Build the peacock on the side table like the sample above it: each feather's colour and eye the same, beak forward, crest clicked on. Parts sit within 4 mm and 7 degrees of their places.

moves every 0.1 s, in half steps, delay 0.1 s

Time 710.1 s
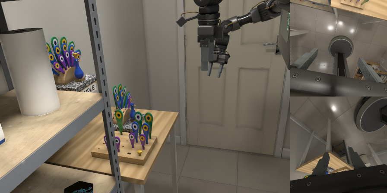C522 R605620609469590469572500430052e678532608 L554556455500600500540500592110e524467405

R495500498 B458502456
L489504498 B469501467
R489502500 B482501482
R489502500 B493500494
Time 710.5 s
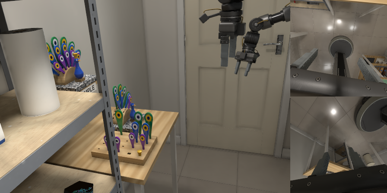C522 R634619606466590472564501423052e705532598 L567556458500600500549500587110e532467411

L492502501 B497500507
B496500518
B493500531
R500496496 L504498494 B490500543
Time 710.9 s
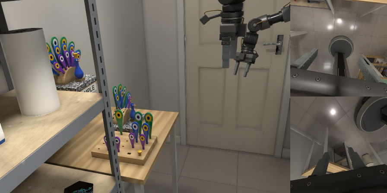C522 R626620604468590470568500427052e700532600 L567556454500600500544500590110e536467404

L505498492 B487500554
R499498496500498500500 B485500562
B484499571
R497500499 B482499577
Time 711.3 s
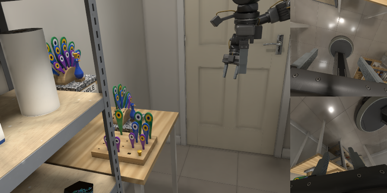C522 R605620593473590465580500440052e677532601 L573556434500600500528500596110e550467381

R499500498 L499500498 B481499582
B480499583
B480499585
B480499583
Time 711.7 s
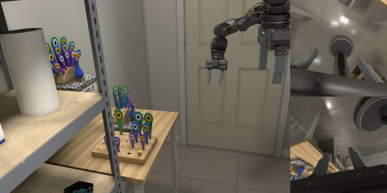C522 R580620572482590460592500460052e648532597 L585556410500600500506500600110e575467353

R500500500 B482499579
B483499574
L499500503 B485499566
R501500502 B486499557
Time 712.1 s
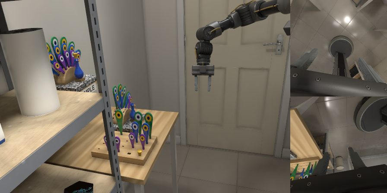C522 R561620549491590457598500480052e623533588 L600556392500600500485500599110e603467334

B489499547
B491500536
R501500502 L499500503 B494500523
R500502504 B497500510
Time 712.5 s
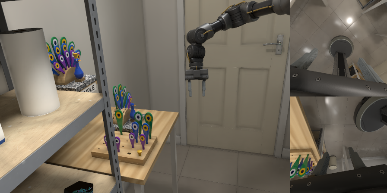C522 R554619536496590456600500491052e611532581 L610556384500600500474500596110e619467326

R500502506500502500500 L495500504 B504500501
L497500503 B514500496
B526500492
B538499489
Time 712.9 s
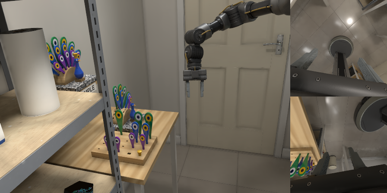C522 R550619535495590456600500490052e606532580 L606556383499600500473500596110e614467325

B548499485
B556499486
B562499486
R500500500 B567499484
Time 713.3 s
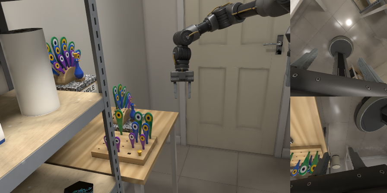C522 R531620535494590457599500486052e590532577 L581556380500600500477500597110e587467323

B569498484
B567499485
B564499487
B559499488
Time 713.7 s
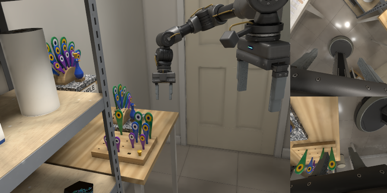C522 R508620534492590457598500482052e569532575 L551556378500600500482500598110e555467320

B554499487
B545499490
B534499493
B522499497
